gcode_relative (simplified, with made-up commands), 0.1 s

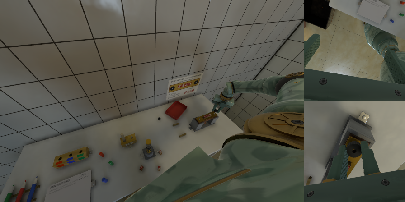R 263 -691 912, 1 0 -100, -86 -51 -1, 22. L 341 457 1450, 0 0 -100, 0 -100 0, 110. Base. Head -31 45. Camera 103 -42 1487, 60 -37 -71, -52 -85 0

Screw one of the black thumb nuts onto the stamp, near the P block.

T1 G91 G1 X-0.9 Y1.1 Z-0.3 A0.0 B0.0 C0.0 S0.0
